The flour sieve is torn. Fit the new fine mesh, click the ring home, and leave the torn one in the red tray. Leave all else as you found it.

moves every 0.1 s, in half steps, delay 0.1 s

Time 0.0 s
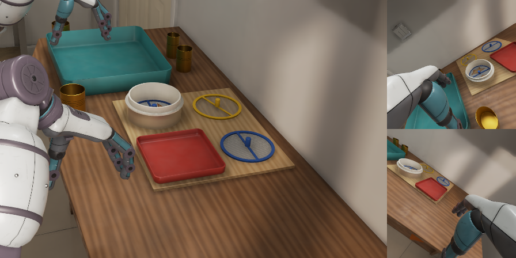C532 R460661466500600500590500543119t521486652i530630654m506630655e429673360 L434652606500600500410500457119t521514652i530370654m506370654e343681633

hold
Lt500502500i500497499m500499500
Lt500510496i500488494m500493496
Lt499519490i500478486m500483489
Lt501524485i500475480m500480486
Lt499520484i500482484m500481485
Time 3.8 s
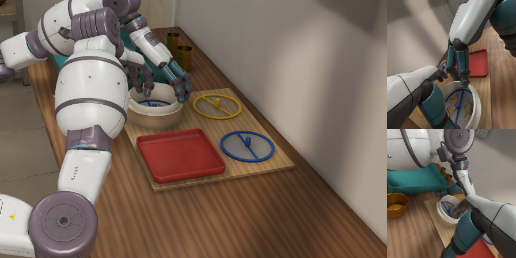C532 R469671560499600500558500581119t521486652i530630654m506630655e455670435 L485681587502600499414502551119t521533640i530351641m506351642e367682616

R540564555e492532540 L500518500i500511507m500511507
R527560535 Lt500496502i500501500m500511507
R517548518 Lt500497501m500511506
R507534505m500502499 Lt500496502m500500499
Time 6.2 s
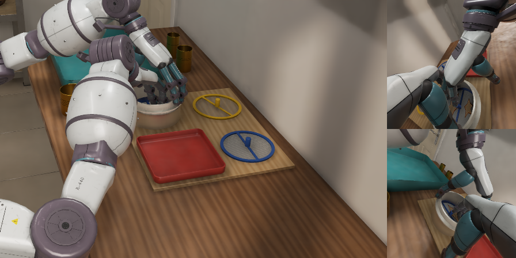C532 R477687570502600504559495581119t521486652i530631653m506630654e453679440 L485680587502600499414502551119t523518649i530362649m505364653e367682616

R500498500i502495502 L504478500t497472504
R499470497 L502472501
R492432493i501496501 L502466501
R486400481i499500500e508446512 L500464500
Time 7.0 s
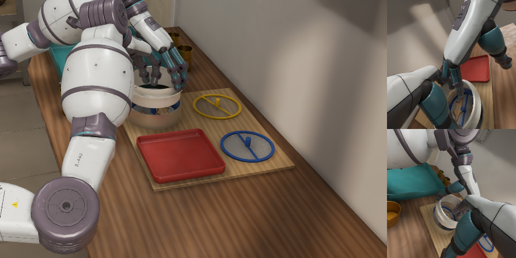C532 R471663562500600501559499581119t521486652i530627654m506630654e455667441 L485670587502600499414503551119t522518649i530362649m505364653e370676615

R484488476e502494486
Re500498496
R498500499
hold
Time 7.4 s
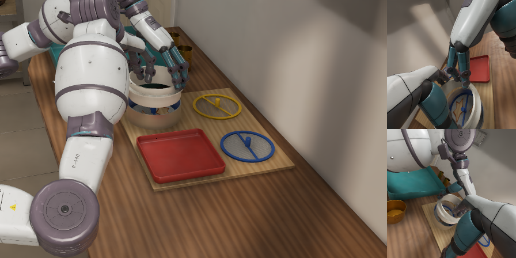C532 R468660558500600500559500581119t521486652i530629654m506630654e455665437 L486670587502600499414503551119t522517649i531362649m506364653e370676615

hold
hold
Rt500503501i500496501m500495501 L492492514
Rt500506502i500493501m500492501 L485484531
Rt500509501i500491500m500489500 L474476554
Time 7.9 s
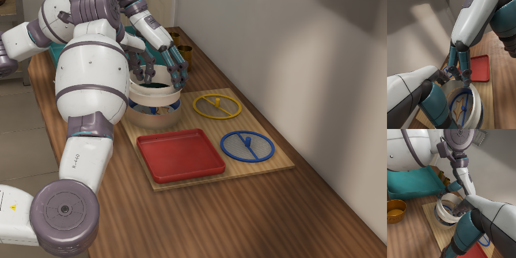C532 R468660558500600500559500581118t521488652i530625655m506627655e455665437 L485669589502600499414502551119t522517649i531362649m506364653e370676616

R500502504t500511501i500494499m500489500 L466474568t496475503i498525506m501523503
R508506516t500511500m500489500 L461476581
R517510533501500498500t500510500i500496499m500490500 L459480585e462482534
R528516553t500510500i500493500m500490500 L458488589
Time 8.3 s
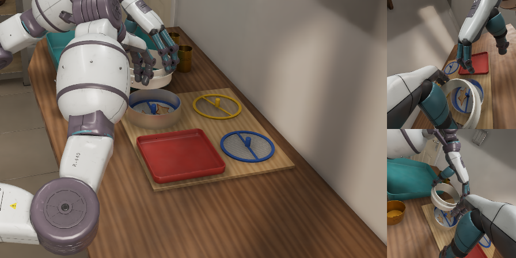C532 R469661560500600500559500581093t522502654i530616655m506613655e455665438 L477664603503600499414503551119t522518649i530362649m506364653e364673621

R537522569503500497500t500510500i500491500m500490500 L457492590
R541530579t500509500i500490500m500489500 L459498585
R544540578503500497500t500509500i500490500m500489500 L463500576
R540550570503500497500t500508500i500489500m500489500 L472500558
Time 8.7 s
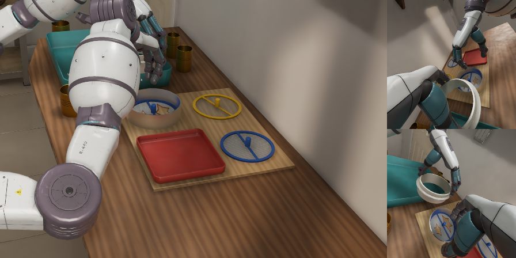C532 R477666574501600501558499581068t522513654i530604655m506600655e454665448 L468662622503600499414503551119t521518649i530362649m505364653e356671627

R535554557506500496500t500509500i500489500m500489500 L480498539
R525548538t500509500i500489500m500495500 L491498518
R515536521t500509500i500494500m500496500e493526512
R507518509503500497500t500503500i500495500
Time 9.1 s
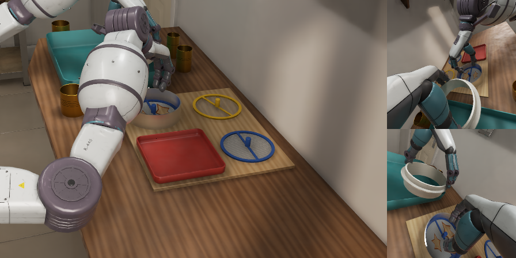C532 R484676585502600503558496581045t522524654i530590655m506589655e453668457 L465662629502600498414503551119t521518649i530362649m505364653e352671630

Rt500504500
Rt500506499i500494499m500497499
Rt500502500i500499500m499500500
hold
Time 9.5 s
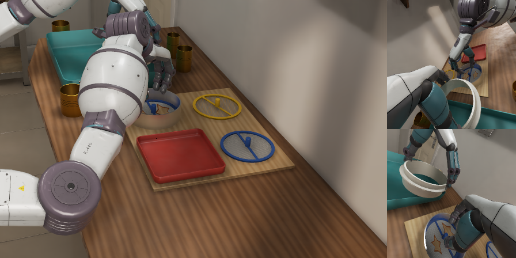C532 R484678586503600505558495581035t522530653i530585654m506586654e452670458 L465662629502600499414503551119t521518649i530362649m505364653e352671630

Rt500499500m500501500
Lt497476503i499526506m502524503
hold
R500502500t500502500i500497500m500498500
R502514501t500505500i500494500m500495500
R502530501t500505500i500494500
R502544501t500505500i500496500m500495500
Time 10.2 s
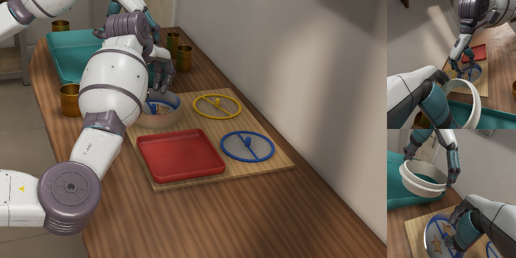C532 R484679586503600505558495581032t522532653i530583655m506584654e452671457 L465662629502600499414503551119t521518649i531362649m506364653e352670630

R499546502t500502499i500497499m500499500
R499540502t500506499i500495499m500498500
R500528500t499500500i500499500m500501500
R500514500t500503500i500498500m500499500
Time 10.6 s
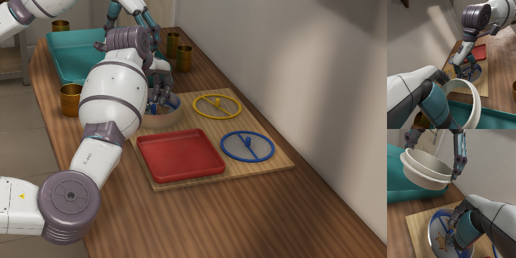C532 R485688586503600504558495581022t522537653i530578654m506581654e451675456 L465662629502600499414503551119t521518649i531362649m506364653e352671630

Rt500498500i500502500
Rt500499500 Lt497477503i498526506
hold
hold
Ri500499500m500499500
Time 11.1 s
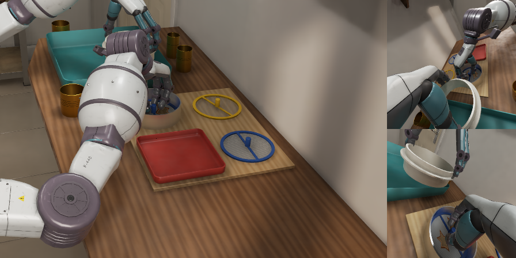C532 R485689586503600505558495581022t522537653i530579654m506580654e451676456 L465662629502600499414503551119t521518649i531363649m506364653e352671630

Rt500504500i500496500m500495500
hold
Ri500496500m500495500
Rt500503500i500496500m500495500
Rt500503500i500496500m500495500
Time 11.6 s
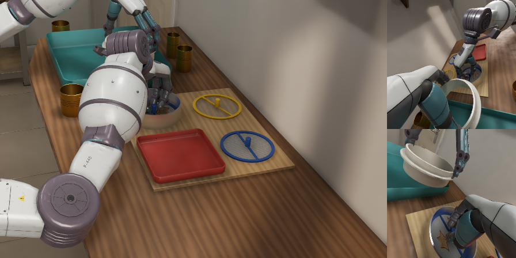C532 R485689586503600505558495581013t522541653i530574654m506574654e451676456 L465662629502600499414503551119t521518649i531363649m506364653e352671630

Ri500496500m500495500
Rt500503500i500496500m500495500
Rt499499500i500496500m500501500 Lt498478503i498526506
Ri500495500m500501499
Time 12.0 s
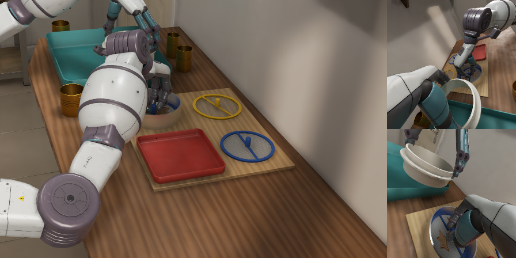C532 R485689586503600505558495581006t522543653i530569655m506569655e451676456 L465662629502600499414503551119t521518649i531363649m506364653e352671630

Rt500502500i500499500m500498499
Rt500507499i500498499m500496499
R500498500t501509498i500497498m500495499
R500480500i500496498
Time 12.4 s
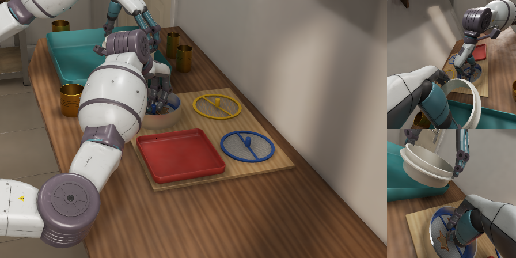C532 R485689586503600505558495581004t522544653i530567654m506569655e451676456 L465662629502600499414503551119t522518649i531363649m506364653e352671630

R500460500t500508498m500495499
R500440500i500496499m500495498
R500434494i500497499e504468510
R511436468
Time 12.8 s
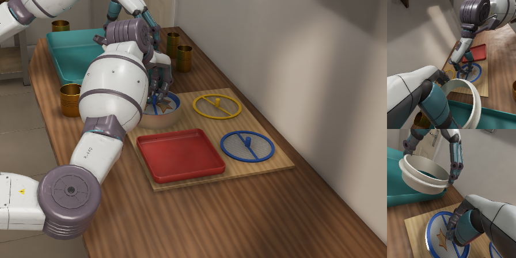C532 R485680586503600505558494581002t522545653i530565654m505569655e452672457 L465662629502600499414503551119t522518649i531363649m506364653e352671630

R524448436500502500500
R534470410500504500500
R537492398
R538504397499504502500t499508497m501494497e505516413
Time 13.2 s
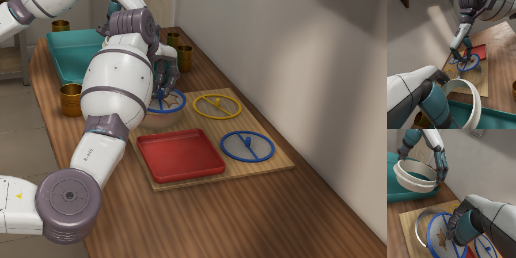C532 R490672572504600505560494580001t522545653i530565654m505569655e454668449 L465662629502600499414503551119t522518649i531363649m506364653e352671630

R538506397499504502500t499509497i500497499e502516416
R537508398497504501500t499510497i500496499m501493497e499512418
R537508398499504502500e495510416
R534526406499504502500e490520418 Lt497479503i498527506m501525503
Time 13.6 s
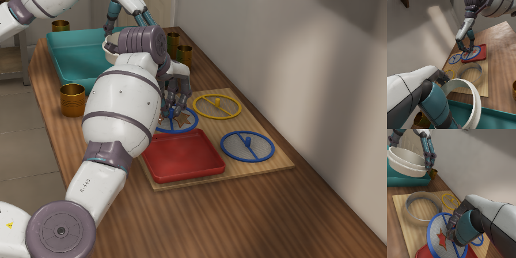C532 R497673551503600504562494578000t522546653i530565654m505568655e455671430 L465662629502600499414503551119t522518649i531363649m506364653e352671630

R529546417500504500500
R518566449
R508570480
R501558498
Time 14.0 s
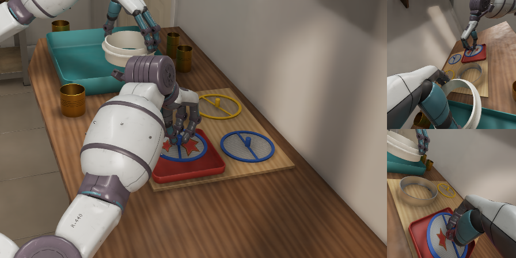C532 R503683536503600505563494577000t522546653i530564654m505568655e452677415 L465662628502600499414503551119t522519649i530364649m506365654e352671630

R498536499
R498514499
R500504500
hold
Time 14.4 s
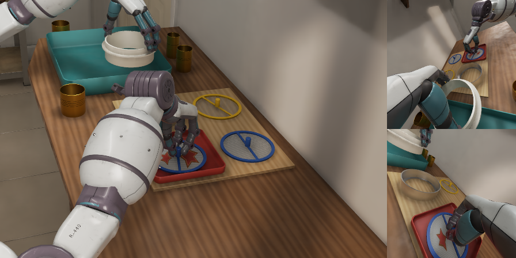C532 R503690536503600505563494577000t522546653i530564654m505568655e451680413 L465662629502600499414503551119t522519649i530364649m506365654e352670630

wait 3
R500502500t499505498i500499499m501496498
Rt500499500i500499500m500499500
Ri500501500m500501500
R500500500i500501500
Rt500499500i500502500m500501500
R500494500500502500500i500502500m500501500
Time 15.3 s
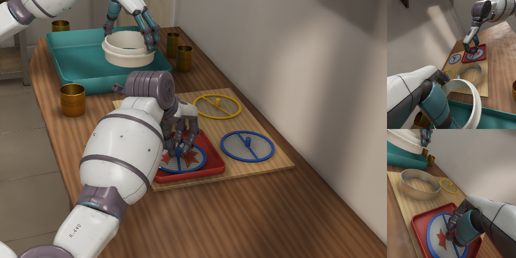C532 R503690536503600504563494577003t523544653i530565654m505570655e451680413 L465662629502600499414503551119t522519649i530364649m506365654e352670630

R500478500500504500500t500495500i500506501m500506500
R504460502500508500500t499492500i500514500m500511499
R530446512500510500500t499490500i499515500m501513499
R560448522500512500500t499489500i499514501m501511500
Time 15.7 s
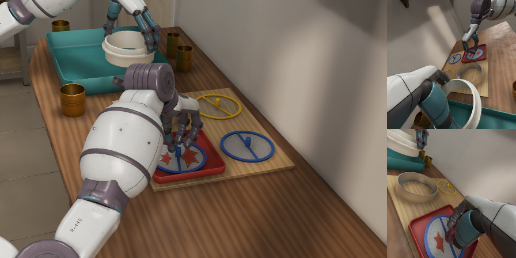C532 R504684537503600504567494574019t522538653i530575654m505578654e451678414 L465662629502600499414503551119t522519649i530364649m506365654e352670630

R586468533500514500500
R600490541498514499500t500497500m500503500
R606502543499514497500
R606504541499514497500e504476586
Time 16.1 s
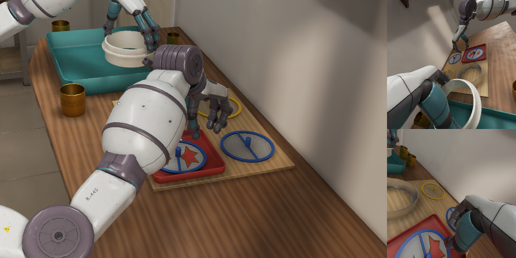C532 R522679544502600503573496568037t521529653i530586655m506587654e454671427 L465662629502600499414502551119t522519649i530364649m506365654e352670630

R603504540502514496500
R595506537502514496500
R575504528500512496500
R553502519500510496500
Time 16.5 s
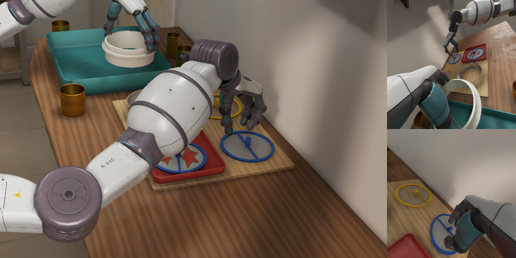C532 R542680552502600503579496561037t521530653i530586655m506587654e455664446 L465662629502600499414503551119t522519649i530364649m506365654e352671630

R527500509
hold
hold
R500500500
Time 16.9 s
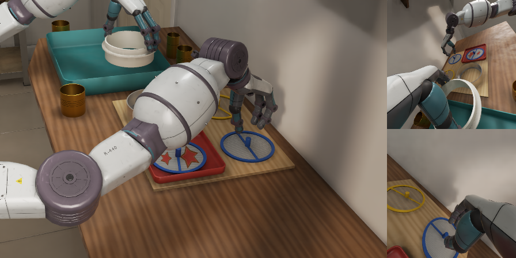C532 R547680554504600503581495558037t521530653i530586655m506587654e454661453 L465662629502600499414503551119t522519649i530364649m506365654e352671630

hold
hold
hold
hold
R502514501t500503500i500497500m500499500
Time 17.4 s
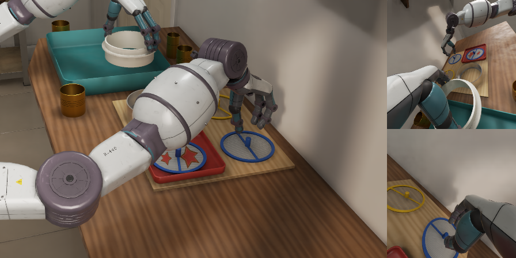C532 R547680554504600503581495558037t521530653i530586655m506587654e454661452 L465662629502600499414503551119t522519649i530364649m506365654e352671630

R501530503t500506500i500494500m500495500
R501544503i500494500
R501546503t500505500m500495500 Li498527506
R499538502t500501500i500497499m499500500
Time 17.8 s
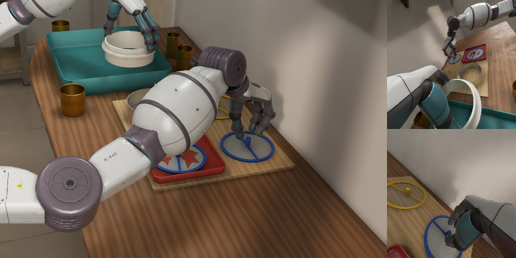C532 R547686554504600503581495558026t521535653i529580655m506582654e454663452 L465662629502600499414503551119t522519649i530364649m506365654e352671630

R498526499t500505499i500496499m500499500
R498512499t500499500i501500500
Rt500503499i500498499m500498499
Rt500499500i500502500m500498500
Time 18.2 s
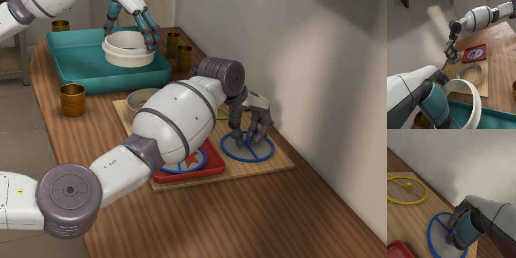C532 R547691554504600503581495558022t521537653i530578654m506581654e454667451 L465662629502600499414503551119t522519649i530364649m506365654e352671630

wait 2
Rt500501500i500498500m500498500
Rt500503500i500496500m500495500
hold
Rt500503500i500496500m500495500
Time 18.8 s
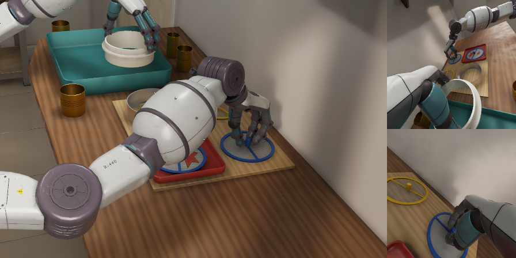C532 R547691554504600503581495558018t522539653i530577654m506577654e454667451 L465662629502600499414503551119t522519649i530364649m506365654e352671630

Rt500503500i500496500m500495500
Ri500496500m500495500
Rt500503500i500496500m500495500
Ri500496500m500495500
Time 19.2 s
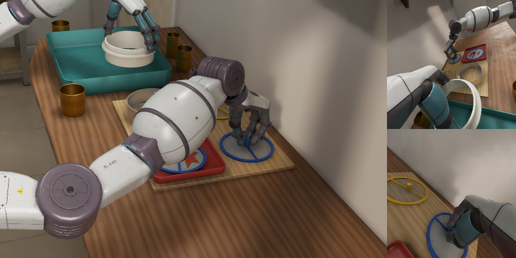C532 R547691554504600503581495558009t522542653i530572654m506571655e454667451 L465662629502600499414503551119t522519649i530364649m506365654e352671630

Rt499498500i500496500m500500499
Ri500496500m500501499
Rt500501500i500501500m500498499
Rt500506499i500499499m500496500
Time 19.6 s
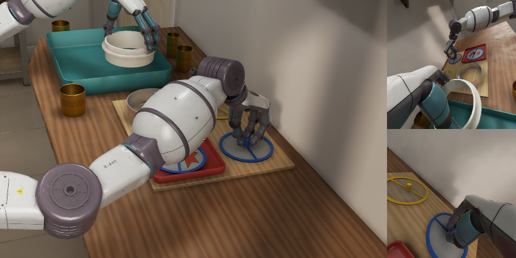C532 R547691554504600503581495558007t521541653i530567655m506570654e454667451 L465662629502600499414503551119t522519649i530364649m506365654e352671630

Rt501510498i500497498m500495499
hold
R499492502t500507498i500497499
R494474504m501495498
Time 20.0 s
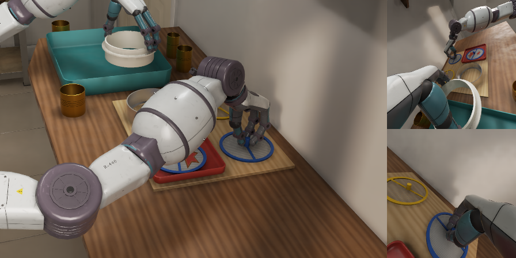C532 R547691554504600503581495558003t522544653i530566653m505568655e454667451 L465662629502600499414503551119t522519649i530364649m506365654e352671630

R485450509
R474428515499498502500e501470513
R459422527497494503500e498466521
R439434538494490504500e498470525
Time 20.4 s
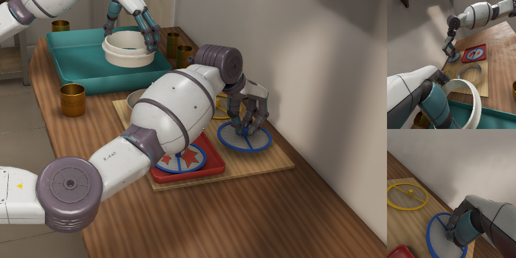C532 R544682556504600503581495558003t522544653i530566653m506568655e454663452 L465662629502600499414503551119t522519649i530364649m506365654e352671630

R425456547493488506500
R417478550493486508500t499508498i500497499
R414494553493484508500t499509497i500496499m500494497
R413498555492484510500t499510497
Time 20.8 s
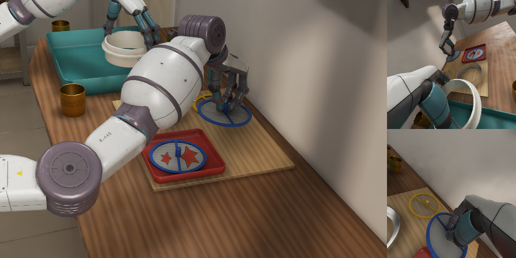C532 R529672565500600499576500565003t522544653i530566653m506568655e454658457 L465662629502600499414503551119t522519649i530364649m506365654e352671630

R412500557492484510500
R412498557492484510500i499496498m501493497
R413500555492484510500t499507498i499497499
R419498551493484508500t499509498e490482535
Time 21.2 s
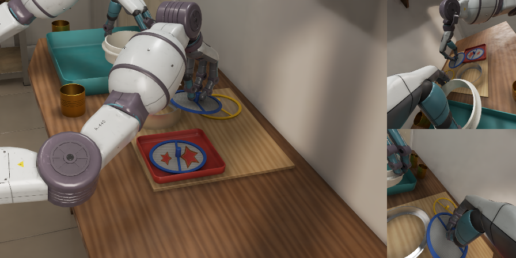C532 R511672576495600493568508573001t522545653i530565653m505568655e452657464 L465662629502600499414503551119t522519649i530364649m506365654e352671630

R431500543494486509500t499508498e492478529
R450498532494488509500t499509497
R471500518495492507500i500496499
hold
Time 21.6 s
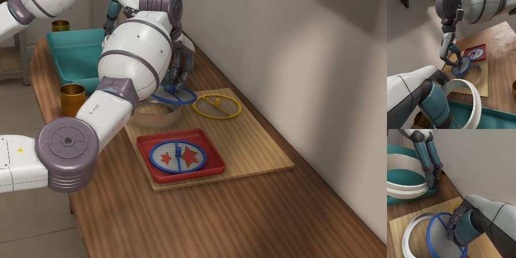C532 R496671585491599487559516579001t522545653i529565654m506568655e450654470 L465662629502600499414503551119t522519649i530364649m506365654e352671630

Rt498506498i500498499m501494497
R501500498502500501500i500499499
hold
Rm500494497
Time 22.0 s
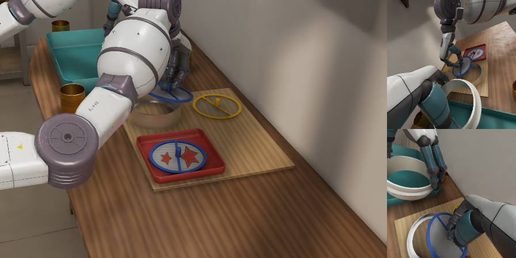C532 R495671586490599486558517580002t522545653i530565654m506568655e450653471 L465662629502600499414503551119t522519649i530364649m506365654e352671630

hold
hold
R475504503500498496500
R453508505501498492500
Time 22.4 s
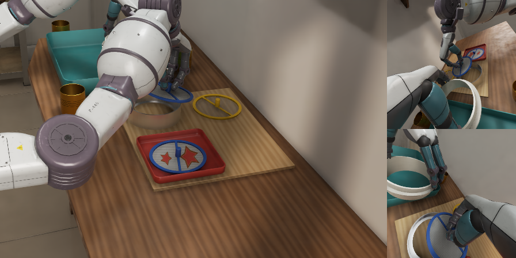C532 R494671586490599487558517580002t522545653i530565653m505568655e450654471 L465662629502600499414503551119t522519649i530364649m506365654e352671630

R446514506500496489500
R457518504500498489500t498507498m501493497
R475524503t498508497i500497499
R493528501t498510497
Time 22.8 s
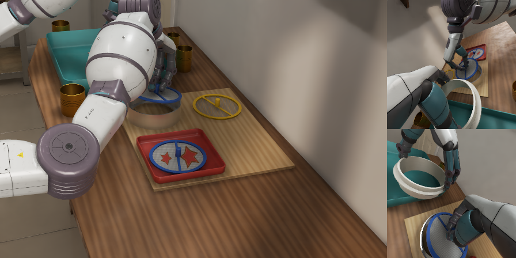C532 R485674587497599487557512581002t522545653i530565653m506568655e451657467 L465662629502600499414503551119t522519649i530364649m506365654e352671630

R502524501m501492496
R503522503t498509497
R502522505
R502524505
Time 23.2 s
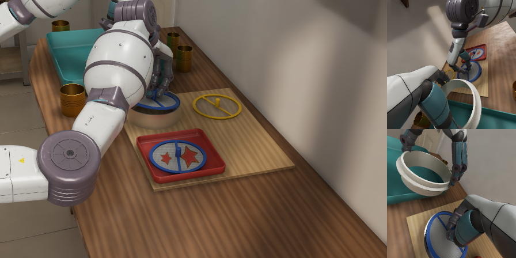C532 R485679587498599487557512581001t522545653i530565653m506568655e451660467 L465662629502600499414503551119t522519649i530364649m506365654e352671630

R502524501506498496500
R499524497509500493500
R497526492515500489500
R495524491518500488500e505546455
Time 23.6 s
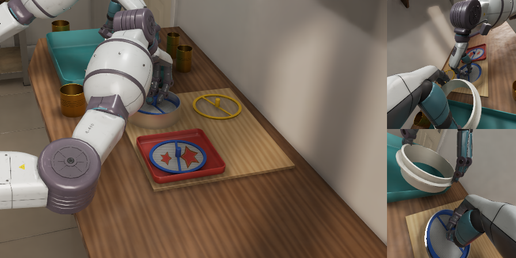C532 R485684588500599490557508582001t522545653i530565653m506568655e451664464 L465662629502600499414503551119t522519649i530364649m506365654e352671630

R495522491517500490500
R495518496514500493500
R497512497509500493500
R496508498
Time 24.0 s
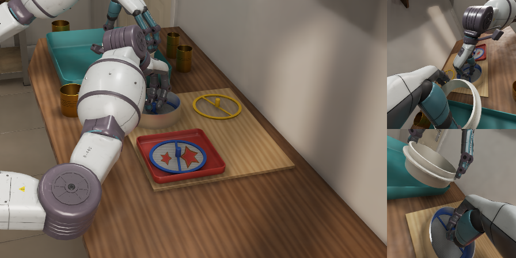C532 R484689587508600502558494582001t522545653i530565653m506568655e452672456 L465662629502600499414503551119t522519649i530364649m506365654e352671630

R498502499503500499500
hold
hold
hold
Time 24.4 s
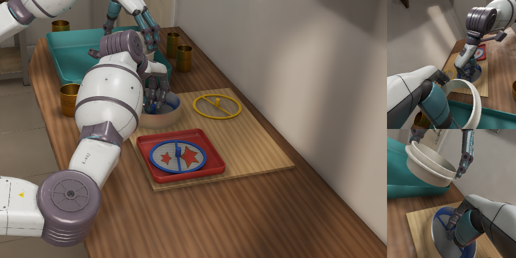C532 R484690587510599504557491581001t522545653i530565653m506568655e452674454 L465662629502600499414503551119t522519649i530364649m506365654e352671630

hold
R500504500t499505499i500499500m500496498
Rt500499500i500499500m500499500
Ri500501500m500501500
Rt500499500 Li498528506m502524502
R500502500t500499500i500502500m500501500
R500496500t500499500i500502500m500501500
R502480501t500495500i500506500m500505500
